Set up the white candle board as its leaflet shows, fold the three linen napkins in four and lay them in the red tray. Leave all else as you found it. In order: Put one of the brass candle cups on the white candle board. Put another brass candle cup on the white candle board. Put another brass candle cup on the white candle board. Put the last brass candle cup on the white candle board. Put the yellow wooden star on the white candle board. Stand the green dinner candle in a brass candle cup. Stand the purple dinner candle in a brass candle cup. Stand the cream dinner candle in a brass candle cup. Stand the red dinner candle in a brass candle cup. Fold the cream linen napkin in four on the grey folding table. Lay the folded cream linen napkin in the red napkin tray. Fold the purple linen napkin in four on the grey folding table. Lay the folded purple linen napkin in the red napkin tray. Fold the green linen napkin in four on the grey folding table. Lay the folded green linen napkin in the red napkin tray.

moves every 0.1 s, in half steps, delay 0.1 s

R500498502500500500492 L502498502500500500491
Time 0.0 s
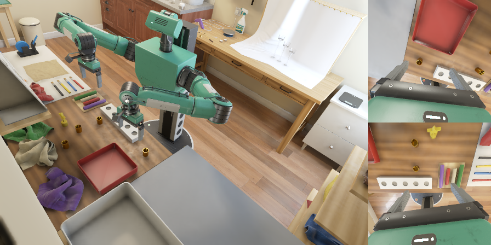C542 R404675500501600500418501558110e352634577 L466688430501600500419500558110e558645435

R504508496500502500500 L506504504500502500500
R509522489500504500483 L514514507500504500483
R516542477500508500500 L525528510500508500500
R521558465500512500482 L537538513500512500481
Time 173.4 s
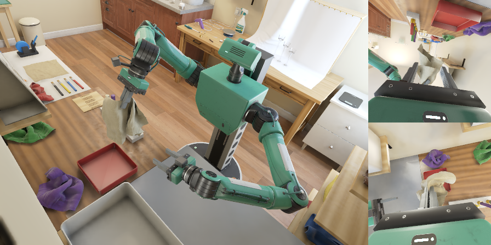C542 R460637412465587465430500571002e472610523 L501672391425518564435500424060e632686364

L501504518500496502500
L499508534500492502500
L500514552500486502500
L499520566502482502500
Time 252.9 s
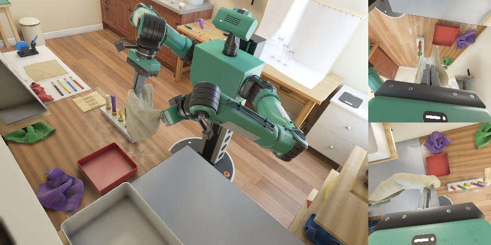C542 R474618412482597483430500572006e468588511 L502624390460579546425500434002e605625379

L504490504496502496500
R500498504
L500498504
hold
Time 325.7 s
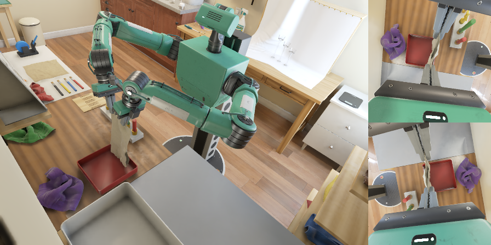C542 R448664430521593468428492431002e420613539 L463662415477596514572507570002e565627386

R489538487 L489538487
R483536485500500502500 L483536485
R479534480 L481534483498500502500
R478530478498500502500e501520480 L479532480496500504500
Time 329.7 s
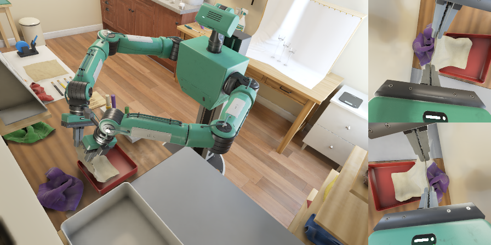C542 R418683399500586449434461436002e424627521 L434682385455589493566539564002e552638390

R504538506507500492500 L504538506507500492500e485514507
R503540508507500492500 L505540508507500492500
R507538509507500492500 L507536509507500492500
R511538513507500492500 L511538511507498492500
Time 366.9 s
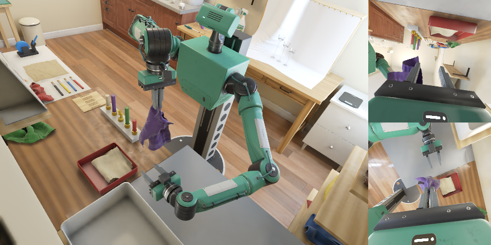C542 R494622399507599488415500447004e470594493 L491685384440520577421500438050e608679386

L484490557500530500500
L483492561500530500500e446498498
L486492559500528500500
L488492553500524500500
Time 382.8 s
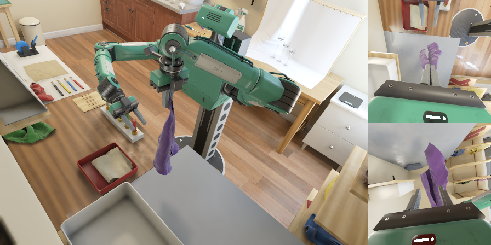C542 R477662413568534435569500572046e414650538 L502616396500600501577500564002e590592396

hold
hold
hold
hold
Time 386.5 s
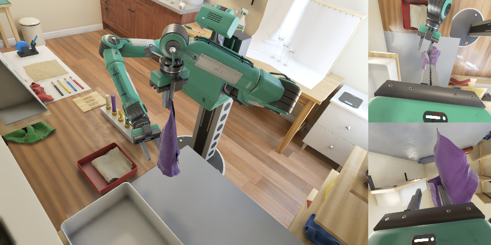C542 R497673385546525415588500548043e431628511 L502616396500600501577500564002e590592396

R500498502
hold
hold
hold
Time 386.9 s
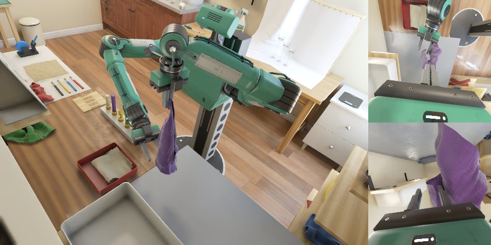C542 R497673384546525415588500547043e431628510 L502616396500600501577500564002e590592396

hold
R502496504498500500460
R502498504498500500460
R500498504500500500467
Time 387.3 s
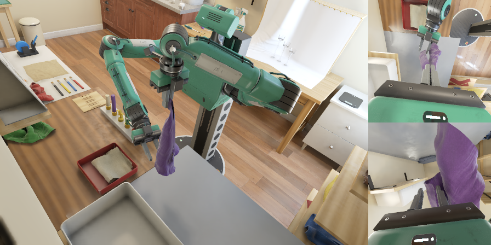C542 R497673384546524415588500547023e431628510 L502616396500600501577500564002e590592396

hold
hold
hold
hold
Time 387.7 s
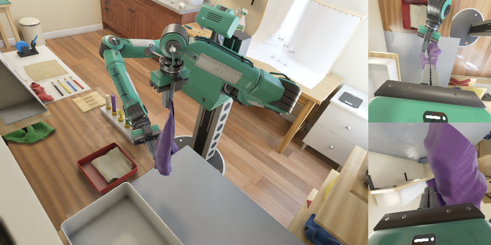C542 R497673384546524415588500547002e431628510 L502616396500600501577500564002e590592396

hold
hold
hold
hold
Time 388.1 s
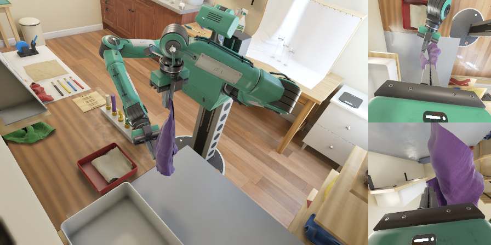C542 R497673384546524415588500547002e431629510 L502616396500600501577500564002e590592396

hold
hold
hold
hold
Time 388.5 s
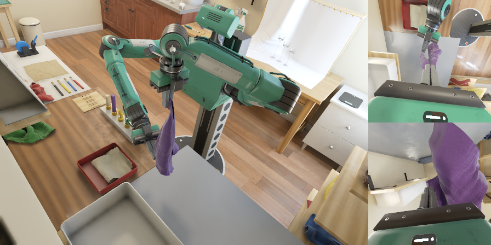C542 R497673384546524415588500547002e431629510 L502616396500600501577500564002e590592396

hold
hold
B498501503
B491506513
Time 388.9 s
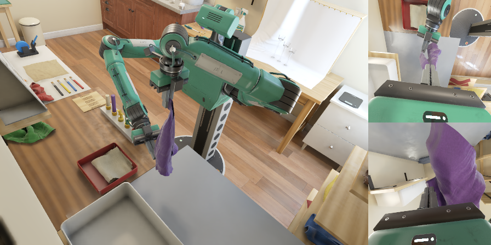C542 R498673384546524415588500548002e431629509 L502616396500600501577500564002e591592396

B480512528
B469518543
B461522555
B455526564
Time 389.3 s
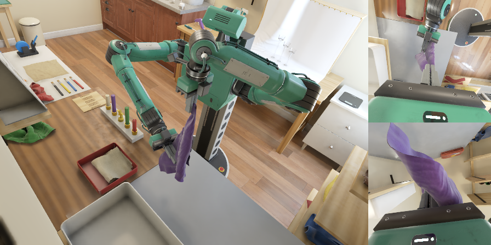C542 R524673381555524420583500556002e442628502 L527616394501600500570499571002e610592401

B452527567
R498500502 B452527568
B455525564
B460522558
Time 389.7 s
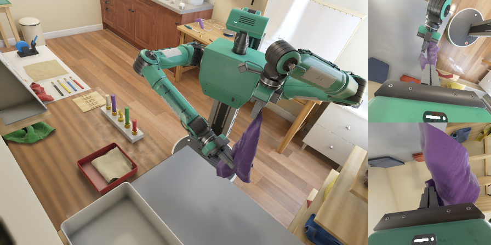C542 R581673383570524433570500572002e475628484 L582616396499600501554500584002e659592419

B468518546
B478513533
B489507517
hold
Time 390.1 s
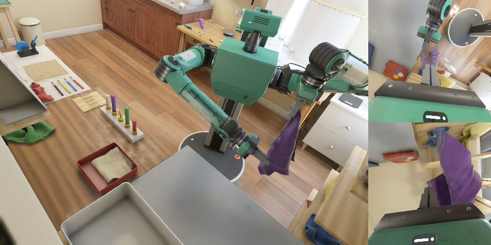C542 R614673390577524442560501580002e499629476 L613616403499600500544500590002e690592438

hold
hold
hold
hold
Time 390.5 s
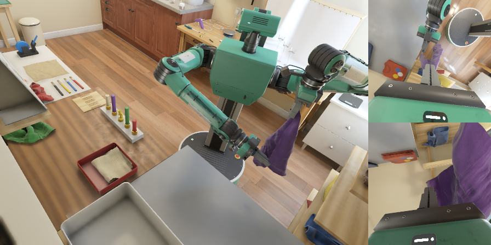C542 R613673390578524442560500580002e500629476 L612616402500600501543499590002e692592439

hold
hold
L496498502
hold
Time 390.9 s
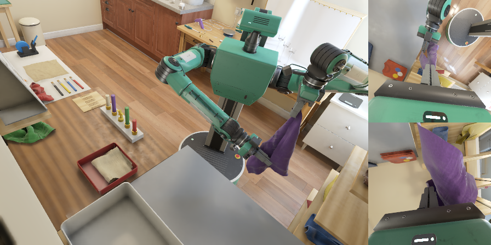C542 R613673390578524442560500580002e501628476 L613616403500600501543500590002e693592440

R496494504500498502500 L498500506498504500500
R484492503502494506500 L493504510498510500500
R468490502503488512500 L485508513498518502500
R454490501505482518500 L475512514496524502500
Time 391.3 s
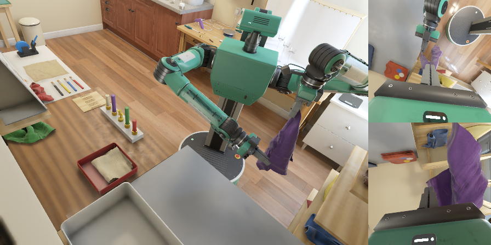C542 R611672390578528445557501582002e499630477 L612617404500600500548501588002e693592439

R446488500504480520500 L473514516496528500500
R442486502506478521500 L475516518496532500500
R442486502506476523500 L475516518496532502500e490506493
R442486502506478523500 L475516518494532502500
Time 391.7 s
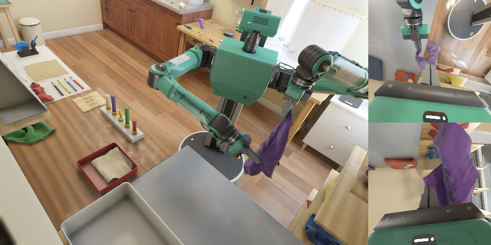C542 R599670389581543459543505590002e491640480 L606621406499600497567503574002e691594438

R442486502506478523500 L475514518494532502500
R442486500506478523500 L475516518496532502500
R442486500506478523500 L475518516496532502500
R440486500506478523500e517476491 L473518516496532502500
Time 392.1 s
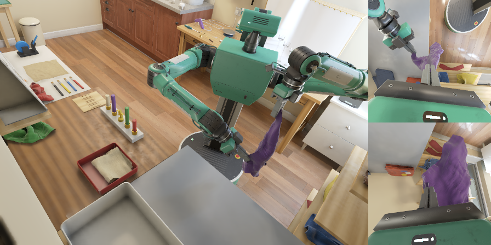C542 R586667389578558475527506596002e490640480 L601625410496600494583506556002e690596436

R440486500506478523500e521470492 L473516518496532502500
R440486502506478525500 L474516520494534502500
R438486501506478525500 L475516518494534502500
R438486501506478523500 L473516518496532502500e484506493
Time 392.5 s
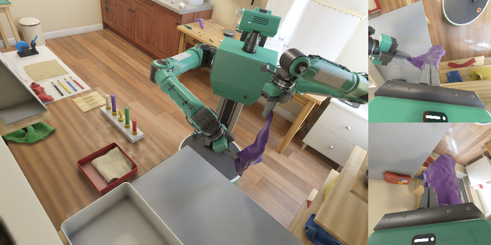C542 R572664389569571490509505599002e493633479 L595629413493599491594509533002e688598434

R440486502506478523500 L473516518496532502500
R442484504504478522500 L475516518494532502500
R446484504498478522500 L473518518496532500500
R454486505494476522500 L472518520498532498500
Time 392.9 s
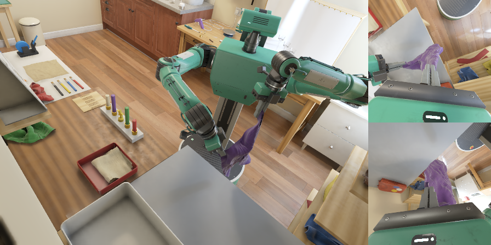C542 R559661389557582504492501600002e500628476 L589633416490599490599511509002e685600433

R456488505492476521500 L470520522498532496500
R458488505491476519500 L468520522498532496500
R456486505491476519500e522478496 L468522522498532498500e471508490
R456486505493476519500e524476496 L470522520498532498500
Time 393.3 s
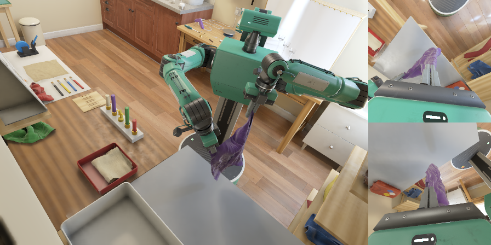C542 R547659389541591509471504596002e505622475 L582639421491599492598508481002e678602430

R459484507493476519500 L472520520498532496500
R459486507491476519500 L470520520498532496500
R456484505491476519500 L468522520498532496500
R456484505491474519500 L470520522498532496500
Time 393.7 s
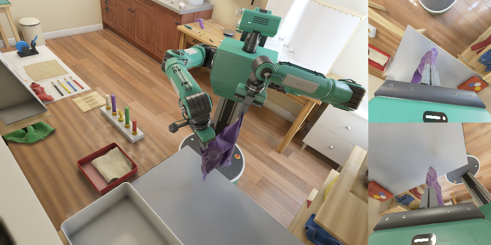C542 R538655390526596509453505588002e506618476 L575644425492599493590504457002e671605428

R458484505491474519500 L470520522498532496500
R457484507493476519500 L470520520498532498500e466510493
R462486505493478518500 L473520518498530498500
R468486504493480516500 L477518516498526498500
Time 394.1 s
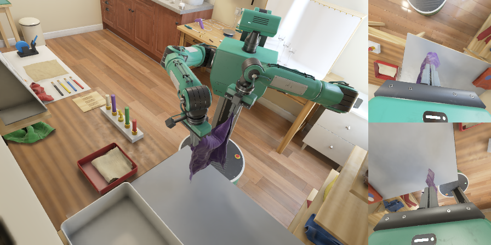C542 R529653390512599507439502579002e506615477 L570648428493600493579502439002e666606427

R474490504495486512500 L483512513498520498500
R482492505495490508500 L489506509500514498500
R490494503498494504500 L493502508500508500500
L498500504500504500500
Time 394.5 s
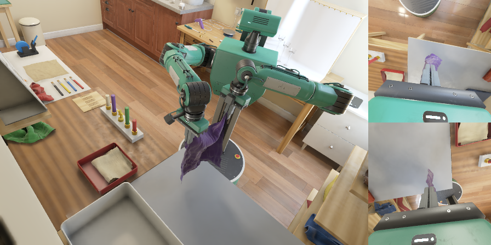C542 R524651390504600504431500572002e504612479 L566650431493600494570500429002e662608426

L502500502
hold
hold
hold
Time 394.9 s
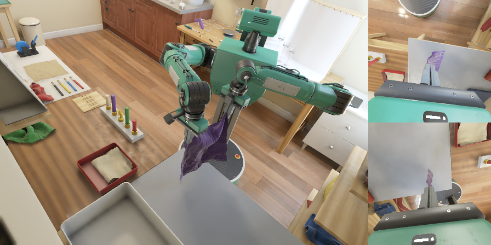C542 R524651390504600504431500572002e504612479 L566651431493600494569500428002e661608426

hold
hold
R504498502 L502498502
hold
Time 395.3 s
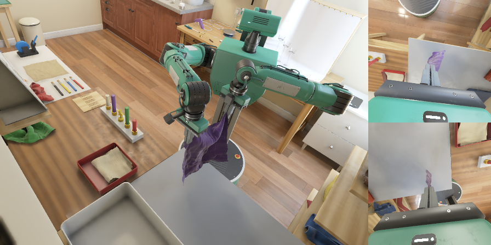C542 R524651390504600504431500572002e504612479 L566651431493600494569500428002e661608426

hold
hold
hold
hold
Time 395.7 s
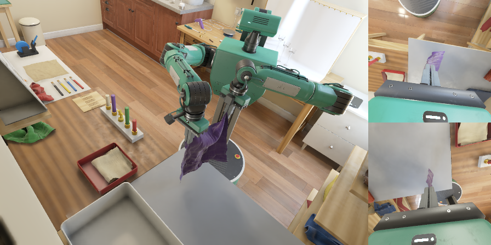C542 R524651390504600504431500572002e505612479 L566651431493600494569500428002e662608426

hold
R502498504
hold
hold
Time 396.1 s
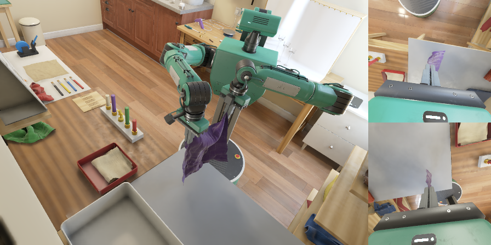C542 R525651390504600504431500572002e505612479 L566651431493600494569500428002e662608426

hold
hold
hold
hold
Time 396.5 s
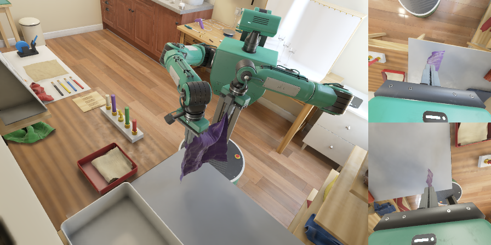C542 R525651390504600504431500572002e505612479 L566651431493600494569500428002e662608426

hold
L504498504
L508498507
L509498509
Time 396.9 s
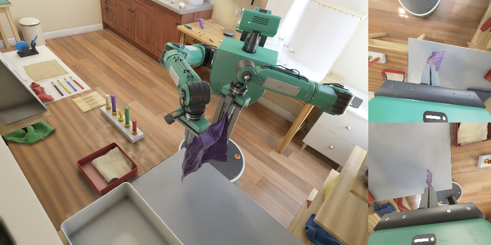C542 R524651390504600504431500572002e505612479 L566651431493600494569500428002e662608426

L509498511
L509498511
L507498511
L507498511
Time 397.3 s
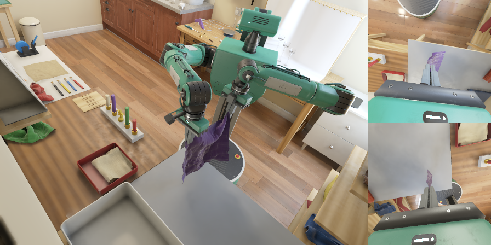C542 R525651390504600504431500572002e505612479 L568651433493600494569500428002e664608426

L509498511
L509498511
L509498509
L509498509
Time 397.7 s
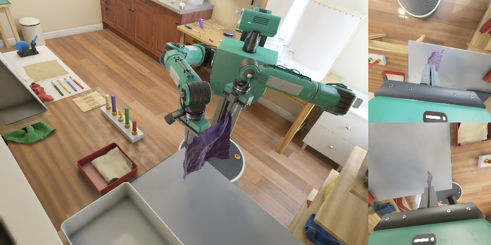C542 R525651390504600504431500572002e505612479 L570651434493600494569500428002e665608426

L500498502
hold
hold
hold
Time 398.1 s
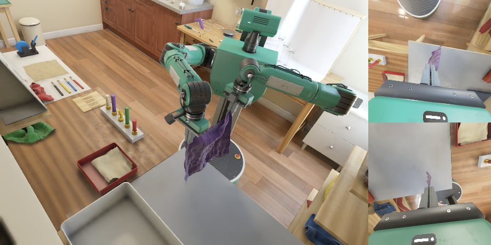C542 R525651390504600504431500572002e505612479 L570651434493600494569500428002e665608426

R502498504
hold
hold
hold
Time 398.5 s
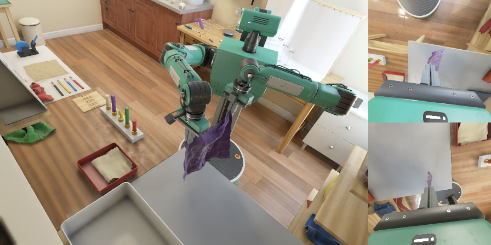C542 R525651390504600504431500572002e504612479 L570651434493600494569500428002e665608426

hold
hold
hold
hold
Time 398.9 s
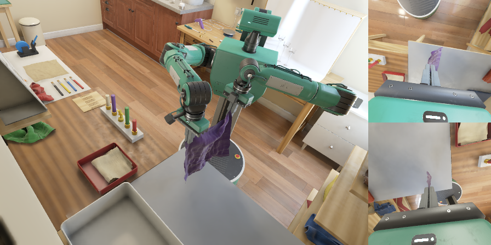C542 R525651390504600504431500572002e504612479 L570651434493600494569500428002e665609426

hold
hold
hold
hold
